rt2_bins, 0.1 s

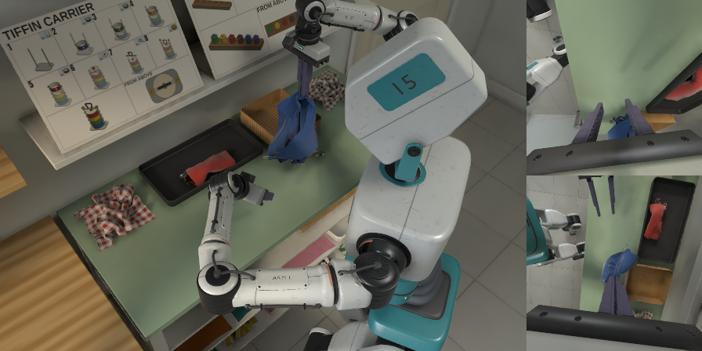R 415 -279 1112, -1 0 -100, 91 -40 -1, 2. L 440 -47 880, -9 -65 -75, 99 -10 -3, 51. Base. Camera 51 764 1942, 29 -61 -74, -90 -43 0

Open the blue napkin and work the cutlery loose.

0 126 132 130 128 128 128 255 128 128 128 128 128 128 153 128 128 128
